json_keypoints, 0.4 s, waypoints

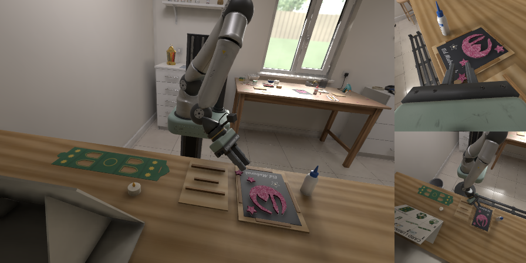R 436 258 52, 32 74 -59, 91 -41 -3, 25. Base. Camera 951 149 422, -88 -10 -46, -15 99 7
{"arm": {"points": [398.6, 169.1, 123.0, 416.0, 267.1, 52.4, 457.0, 248.7, 51.2]}, "base": [0.0, 0.0, 0.000]}

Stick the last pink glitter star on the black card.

{"arm": {"points": [399.1, 168.9, 95.9, 417.3, 267.4, 26.1, 458.0, 248.4, 24.4]}}
